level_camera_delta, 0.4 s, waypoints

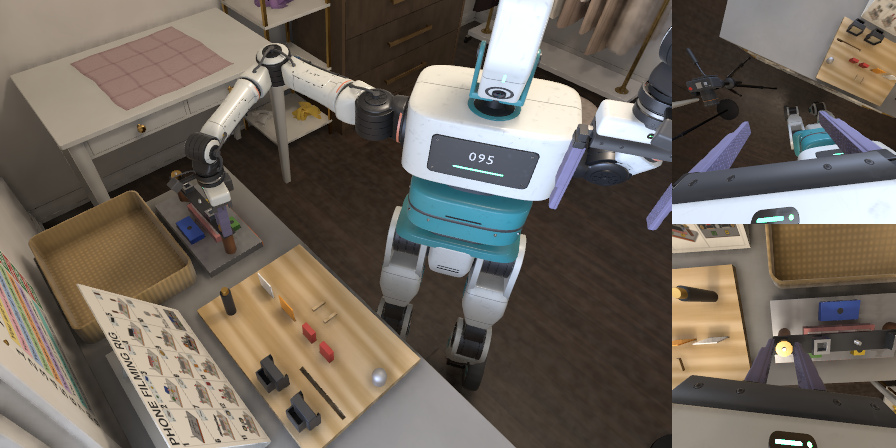R -303 926 824, 0 100 0, -47 0 88, 36. L 398 516 490, 0 100 0, -95 0 32, 128. Base. Camera 1052, -1 75 67, 100 1 0

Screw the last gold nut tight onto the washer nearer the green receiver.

R500500500500500500487 B500500500
